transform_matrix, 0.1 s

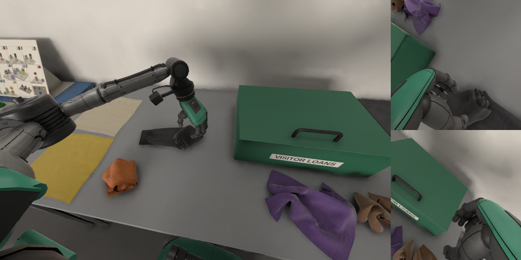R 427 -374 283, 0 0 -100, 98 21 0, 47, tips 15 16 124, 21 78 125, 4 78 125, -13 78 122, -27 80 109. L 475 191 76, 10 36 -93, 23 90 38, 45, tips 15 -17 124, 21 -77 125, 4 -77 125, -13 -77 122, -27 -79 109. Base. Head 19 40. Camera 141 27 479, 62 25 -74, 32 -95 -5
right matrix: -0.214 0.977 -0.002 0.427 0.977 0.214 -0.002 -0.374 -0.001 -0.003 -1.000 0.283; gripper: 0.047; thumb: 0.015 0.016 0.124; index: 0.021 0.078 0.125; middle: 0.004 0.078 0.125; ring: -0.013 0.078 0.122; little: -0.027 0.080 0.109
left matrix: -0.970 0.225 0.095 0.475 0.244 0.899 0.363 0.191 -0.004 0.375 -0.927 0.076; gripper: 0.045; thumb: 0.015 -0.017 0.124; index: 0.021 -0.077 0.125; middle: 0.004 -0.077 0.125; ring: -0.013 -0.077 0.122; little: -0.027 -0.079 0.109
base: 0.000 0.000 0.000
head: 0.331 0.700

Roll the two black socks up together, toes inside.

right matrix: -0.214 0.977 -0.002 0.427 0.977 0.214 -0.002 -0.374 -0.001 -0.002 -1.000 0.283
left matrix: -0.970 0.219 0.111 0.469 0.245 0.876 0.415 0.171 -0.006 0.429 -0.903 0.076; gripper: 0.046; thumb: 0.015 -0.016 0.124; index: 0.021 -0.078 0.125; ring: -0.013 -0.078 0.122
